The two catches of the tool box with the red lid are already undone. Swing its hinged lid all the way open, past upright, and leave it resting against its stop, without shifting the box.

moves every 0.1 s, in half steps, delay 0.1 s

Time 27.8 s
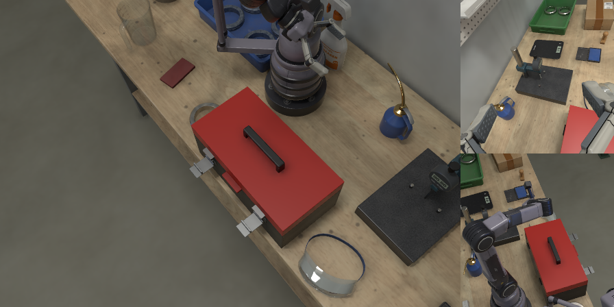C563 R537663382575554461457496410092

hold
R490504491499496503500
R477510477500490506500
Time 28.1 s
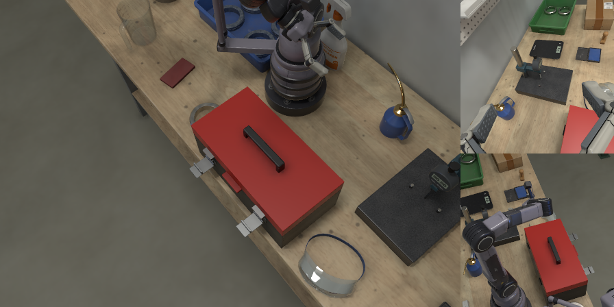C563 R536663381575554462458495410092

R458518460500482511500
R442528446499476515500
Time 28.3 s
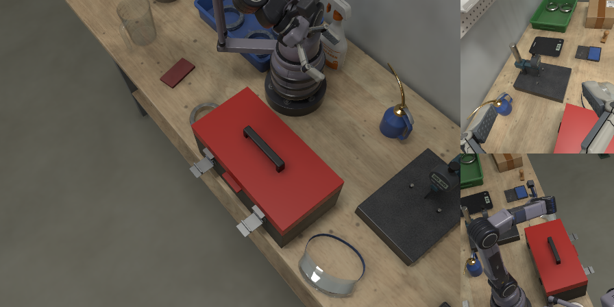C563 R533664378575556465462494408092

R433542439500472517500
R424554436500470517500
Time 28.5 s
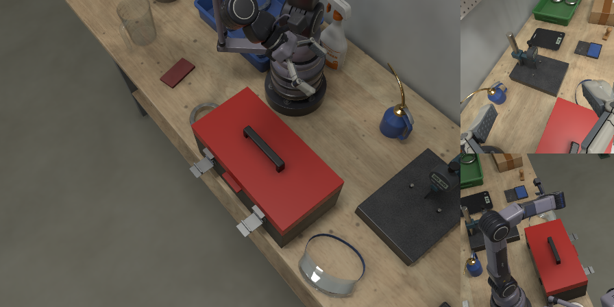C563 R527668372575560472471492405092

R421564439499468515500
R420570444500468513500
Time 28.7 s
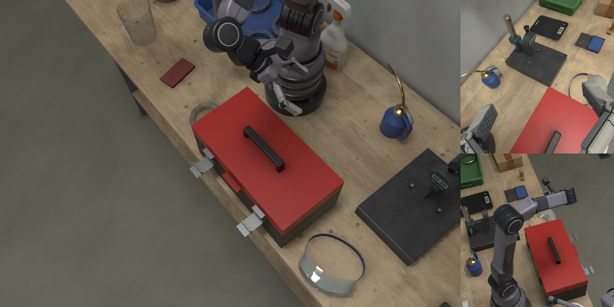C563 R516676364574566483486490401092

R422576449500468513500
R424582453502468512500
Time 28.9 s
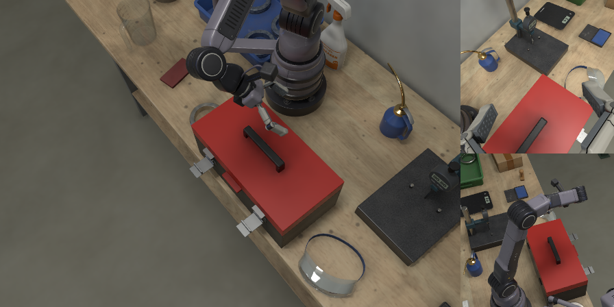C563 R508684358572569492499490401092

R428586460502470510500
R428592466503470508500
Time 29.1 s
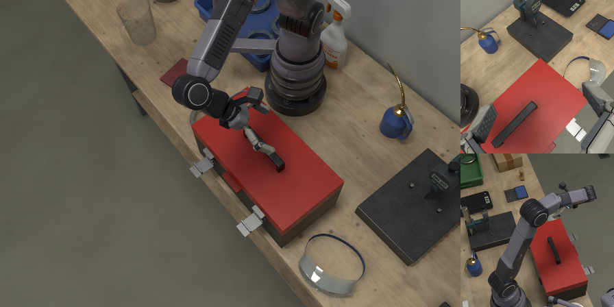C563 R500694354570572501511491401092

R430594472504470505500
R432598478504470505500
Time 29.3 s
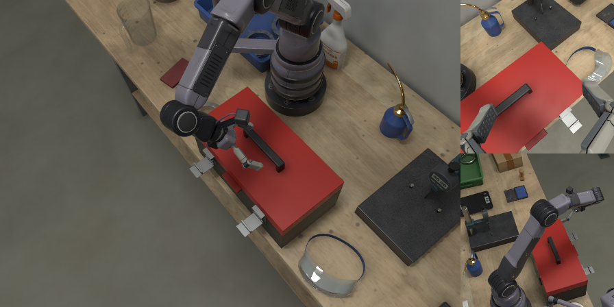C563 R493704351568573510522492403092

R437602484504472505500
R441604489503472503500
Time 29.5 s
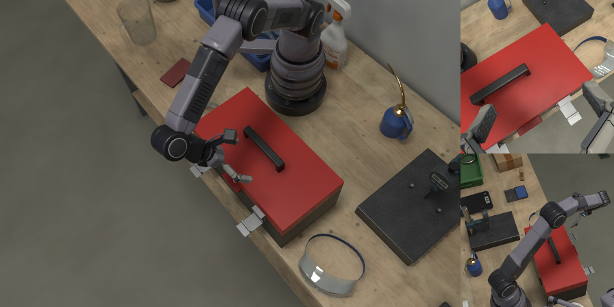C563 R487712349566573516530494405092

R444604497505472502500
R446608503506472500500
